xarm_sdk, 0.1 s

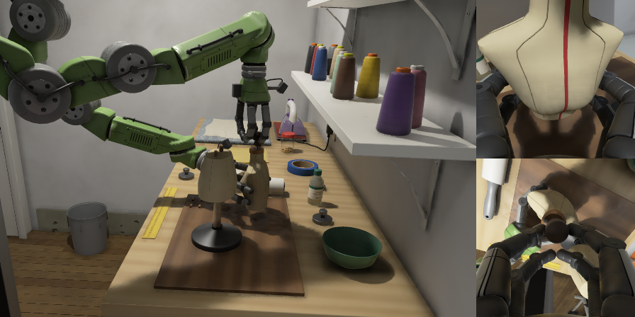R 617 14 1141, 1 -2 -100, 26 -97 2, 22, tips 18 -18 147, 18 21 147, -18 9 144, -18 -7 143. L 636 17 995, 78 -56 -27, -58 -81 1, 86, tips 18 53 146, 18 -49 146, -18 -45 146, -18 46 147. Base. Camera 460 -918 1410, 13 94 -33, 99 -12 4
right.set_servo_cartesian([616.6, 14.2, 1140.9, 178.9, -0.4, 14.8])
right.set_gripper_position(150)
right.move_thumb(18.5, -17.5, 146.9)
right.move_index(18.4, 20.8, 147.1)
right.move_middle(-18.4, 8.5, 143.5)
right.move_ring(-18.4, -7.2, 143.0)
left.set_servo_cartesian([636.3, 16.6, 995.1, 177.8, -74.2, -33.3])
left.set_gripper_position(577)
left.move_thumb(18.2, 52.8, 146.3)
left.move_index(18.4, -48.8, 146.4)
left.move_middle(-18.4, -45.4, 146.3)
left.move_ring(-18.4, 46.3, 146.9)
base.move(0.0, 0.0, 0.0)

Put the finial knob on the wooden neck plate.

right.set_servo_cartesian([615.5, 14.1, 1137.0, 178.9, 0.1, 14.8])
right.set_gripper_position(1)
right.move_thumb(18.5, -9.1, 144.2)
right.move_index(18.4, 7.0, 143.0)
right.move_middle(-18.4, 7.4, 143.5)
right.move_ring(-18.4, -7.5, 143.1)
left.set_servo_cartesian([636.0, 16.4, 996.0, 178.8, -73.9, -34.3])
left.set_gripper_position(477)
left.move_thumb(18.3, 15.9, 141.1)
left.move_index(18.4, 4.6, 131.0)
left.move_middle(-18.4, 7.2, 128.6)
left.move_ring(-18.4, -7.1, 129.8)
base.move(0.0, -0.1, 0.0)
